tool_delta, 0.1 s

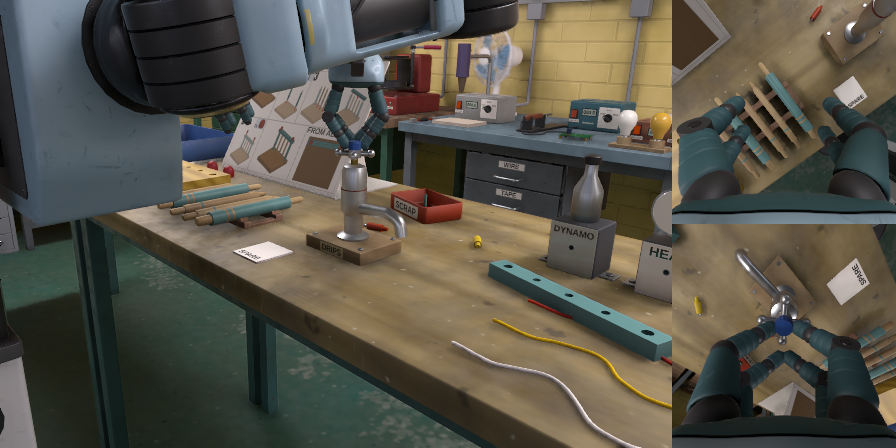R 30 140 888, 0 100 0, -100 0 1, 13, tips 18 -14 131, 19 15 131, -19 5 128, -19 -5 128. L -172 126 1021, 41 91 3, 9 0 -100, 81, tips 18 48 131, 19 -48 131, -19 -48 131, -19 48 131. Base. Camera 1174, 0 30 95, 100 -1 0

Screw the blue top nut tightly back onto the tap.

R501495500500500532487t500513495i500479491m500488494r500512494 L500500500500500500501t500500500i500500500m500500500r500500500 B500500500
